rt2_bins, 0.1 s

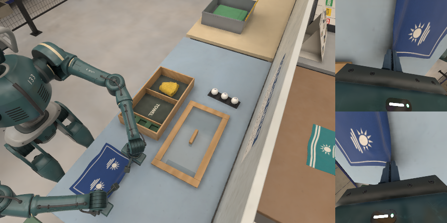R 515 -155 25, -30 -2 -96, 95 3 -30, 2. L 512 93 25, -29 -1 -96, -96 -1 29, 2. Base. Camera 902 -195 1009, -31 52 -80, 87 49 -2

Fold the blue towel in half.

0 129 128 127 128 128 128 201 129 128 128 128 129 128 202 128 128 128
